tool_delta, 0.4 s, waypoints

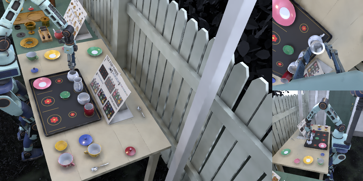R -376 1287 1547, 0 100 0, 17 0 99, 57. Base. Camera 1443, 6 70 71, 100 -9 0

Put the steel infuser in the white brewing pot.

R496484501500500503492 B500500500
